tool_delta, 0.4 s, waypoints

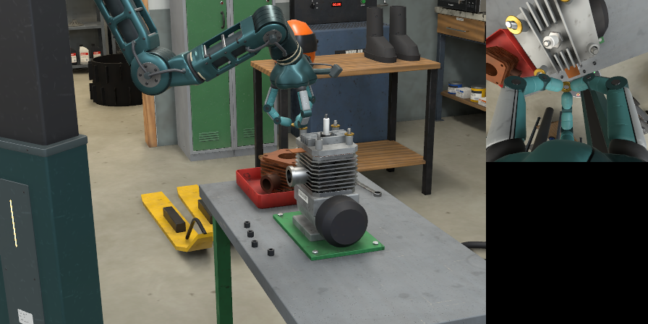R 103 406 1554, 4 100 5, -63 7 -77, 15, tips 0 -16 136, 13 8 137, -14 8 137. Base. Camera 664, -1 30 95, 100 3 0

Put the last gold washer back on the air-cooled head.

R564506490493501524485t500502499i496498497m505497497
